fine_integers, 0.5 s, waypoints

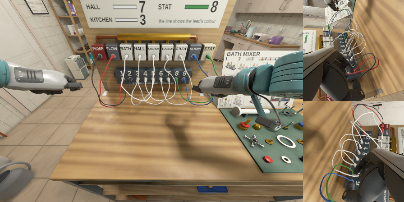R 509 -213 180, 62 -31 -72, 44 90 -1, 12, tips 17 28 107, 17 66 108, 6 44 74. L 479 284 213, 63 23 -74, -33 94 0, 11, tips 17 -28 106, 17 -66 107, 6 -43 74. Base. Head 0 41. Camera 198 0 413, 75 0 -66, 0 -100 0
50917,-21269,18041,5322,23264,-2233,1202,1730,2789,10651,1728,6629,10792,608,4354,7436,47920,28413,21262,-4040,23751,1604,1124,1732,-2815,10631,1746,-6552,10733,646,-4325,7372,0,0,0,9,7217

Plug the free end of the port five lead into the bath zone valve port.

done
